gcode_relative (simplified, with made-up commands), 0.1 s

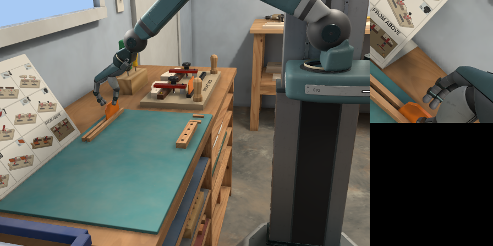R 75 -712 878, 0 0 -100, 0 -100 0, 24, tips 15 27 124, 24 66 126, 7 66 125. Base. Camera 1143 -165 1284, -89 -23 -39, -24 97 -3

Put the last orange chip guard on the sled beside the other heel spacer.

G91 G1 X0.9 Y0.1 Z-5.3 A0.0 B0.0 C0.0 S24.0
